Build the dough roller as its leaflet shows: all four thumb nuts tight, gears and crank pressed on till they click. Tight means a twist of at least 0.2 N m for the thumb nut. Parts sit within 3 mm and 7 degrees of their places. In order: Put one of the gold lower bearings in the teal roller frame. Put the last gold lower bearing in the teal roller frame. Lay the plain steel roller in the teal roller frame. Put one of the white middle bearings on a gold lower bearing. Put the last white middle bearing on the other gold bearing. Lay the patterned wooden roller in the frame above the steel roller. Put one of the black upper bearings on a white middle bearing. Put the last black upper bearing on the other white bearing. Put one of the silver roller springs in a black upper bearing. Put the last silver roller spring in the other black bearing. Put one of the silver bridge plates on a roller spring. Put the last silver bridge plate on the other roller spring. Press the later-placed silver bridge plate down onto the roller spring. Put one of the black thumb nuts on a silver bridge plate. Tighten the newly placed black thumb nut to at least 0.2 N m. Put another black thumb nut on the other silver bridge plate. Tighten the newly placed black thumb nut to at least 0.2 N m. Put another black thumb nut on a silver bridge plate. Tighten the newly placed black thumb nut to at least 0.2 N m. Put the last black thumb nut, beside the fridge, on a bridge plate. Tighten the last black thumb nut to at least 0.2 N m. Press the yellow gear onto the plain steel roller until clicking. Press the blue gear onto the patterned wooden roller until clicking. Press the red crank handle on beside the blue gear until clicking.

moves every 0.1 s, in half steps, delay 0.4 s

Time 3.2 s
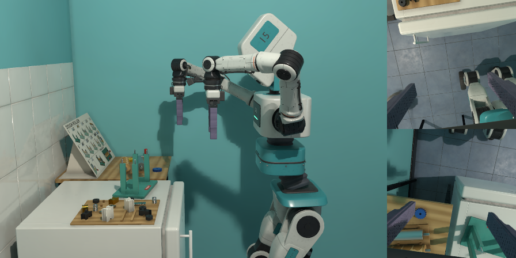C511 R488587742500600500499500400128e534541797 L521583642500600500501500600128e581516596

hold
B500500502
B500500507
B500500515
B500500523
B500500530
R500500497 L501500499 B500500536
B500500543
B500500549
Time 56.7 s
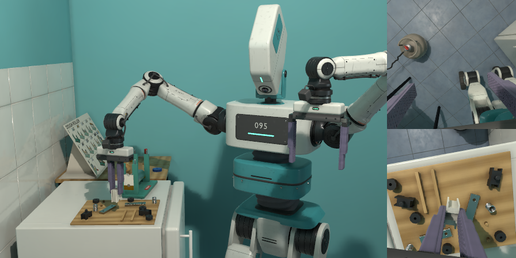C511 R430630623499600500406499533021e460536686 L587583531500600500418500557128e658516555

R515448598501542499500
R517478615501552499500
R518496622503556500500
R518502625504556499500e578490567
R519504627504554499500e586484554
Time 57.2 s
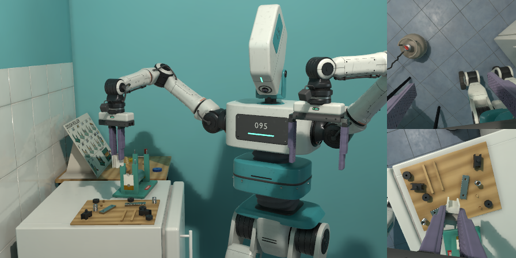C511 R432600637500600499415500553021e472529701 L587583531500600500418500557128e658516555

R519502627503556500500e580500554
R519502627501556499500e568530562
R519504627501556499500e561546560
R518504625504556499500e559546552
R518504625504554499500e556540540
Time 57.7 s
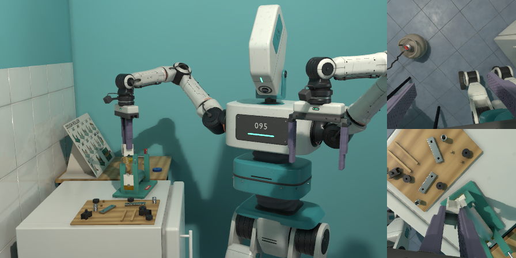C511 R437600671499600500453500589021e494529721 L587583531500600500418500557128e658516555

R517510621503554500500e555534530
R517520610503548500500e546536526
R510536573503532500500e526530517
R502548531503514500500
R500534508
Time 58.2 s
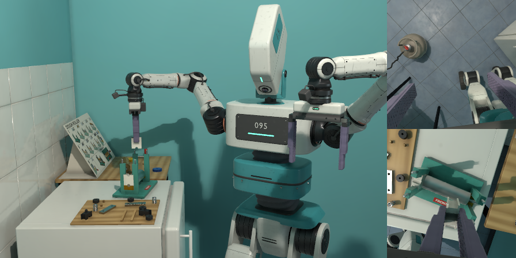C511 R442601705500600499504501600021e511541734 L587583531500600500418500557128e658516555

R501512501
R501502501
hold
hold
R499510501499502499500
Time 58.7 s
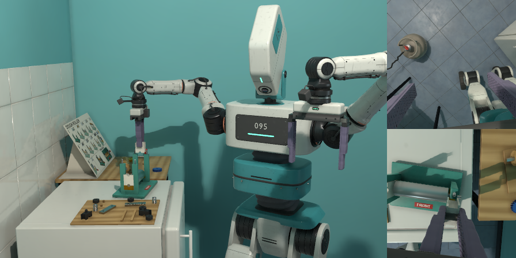C511 R443609714500600501518500598021e515546737 L587583531500600500418500557128e658516555

R499520501
R500530500
R500542500
R500564500
R500582500e494526508
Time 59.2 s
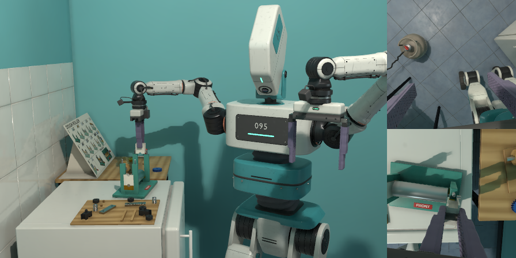C511 R443611715501600500519500598021e514547737 L587583531500600500418500557128e658516555

R500580500e494528508
R500562500
R501534499
hold
hold
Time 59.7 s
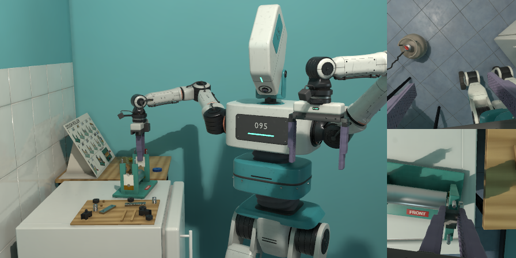C511 R443627715501600500519500598021e514550739 L587583531500600500418500557128e658516555

hold
R501500501500500500515
R501500501500500500509
R500500500
hold
hold
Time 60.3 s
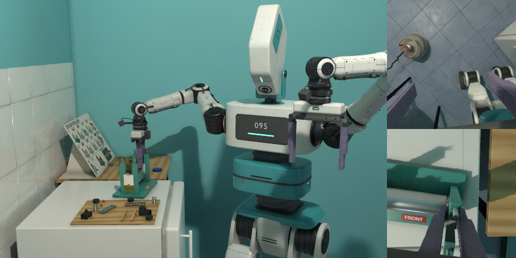C511 R443634715500600500519500598021e513553739 L587583531500600500418500557128e658516555

hold
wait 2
R500472500
R500440500
R500410500
R498394504500504500500e505476493
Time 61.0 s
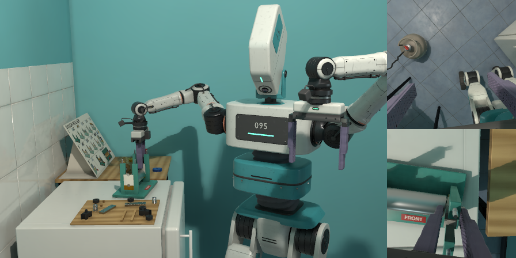C511 R443634715500600500519500598030e513553739 L587583531500600500418500557128e658516555

R491396525499514501500
R481414547494526503532
R470464574491540505500
R462516595491550508500
R459546603493554510500
